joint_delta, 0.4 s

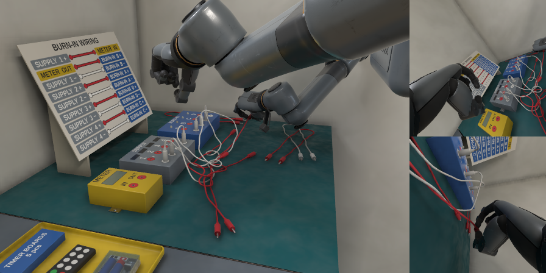R joints 8 65 -61 118 -24 -98 77, 431 -377 67, 4 -73 -69, 92 -24 31, 0, tips 15 34 108, 25 55 110, 6 45 63, -14 42 56. L joints 34 92 -55 137 25 -13 56, 502 118 260, 30 -33 -90, -63 64 -45, 7, tips 17 -30 108, 25 -63 109, 6 -44 75, -13 -40 66. Torso joints 702. Base. Camera 252 762 424, 26 -90 -35, -96 -28 0

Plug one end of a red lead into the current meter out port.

R520516547621569498460501t504512494i499488492m500500500r500500501 L501500500500501500500501t500500500i500500500m500500500r500500500 B500500500
